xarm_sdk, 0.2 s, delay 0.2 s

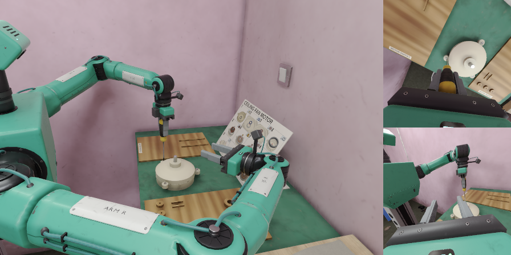R 590 -163 263, -42 91 -3, 91 42 1, 50. L 561 167 194, -1 0 -100, 9 -100 0, 29. Base. Camera 207 -744 651, 43 80 -41, 88 -47 2
right.set_servo_cartesian([590.5, -162.6, 263.0, 170.7, -88.1, 124.4])
right.set_gripper_position(389)
left.set_servo_cartesian([561.3, 167.3, 194.4, -179.9, 0.6, 5.4])
left.set_gripper_position(223)
base.move(0.0, 0.0, 0.0)

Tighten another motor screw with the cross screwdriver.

right.set_servo_cartesian([590.6, -162.5, 262.5, 171.6, -88.1, 123.4])
left.set_servo_cartesian([563.7, 168.1, 193.9, -179.3, 0.4, 57.1])
left.set_gripper_position(146)
